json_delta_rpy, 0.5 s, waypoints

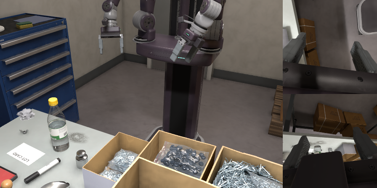R 306 -249 229, 37 24 -90, -48 88 4, 94. L 381 151 283, 17 -40 -90, -90 31 -30, 94. Camera 1391 489 670, -78 -41 -47, -46 89 0

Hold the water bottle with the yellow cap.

{"right": {"position": {"x": 17.6, "y": 2.7, "z": -6.3}, "rotation": {"roll": -7.0, "pitch": 3.3, "yaw": 13.8}}, "left": {"position": {"x": 15.1, "y": -11.7, "z": 0.9}, "rotation": {"roll": 4.9, "pitch": -5.6, "yaw": -16.1}, "grip": 0.94}}
